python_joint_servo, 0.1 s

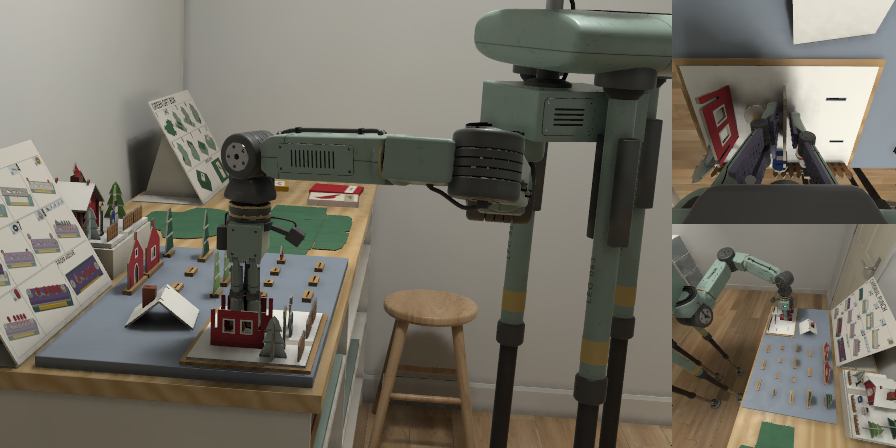R joints -65 105 89 115 -104 -85 -28, 665 47 58, 0 0 -100, -38 -93 0, 14. Torso joints 618. Base. Camera 958 1400 516, -30 -93 -22, -96 29 5
arm.servo_j([-1.130, 1.826, 1.550, 2.009, -1.809, -1.479, -0.484])
arm.gripper.move(0.014)
torso.move(0.618)
base.move(0.000, 0.000, 0.000)

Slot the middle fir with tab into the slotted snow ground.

pass
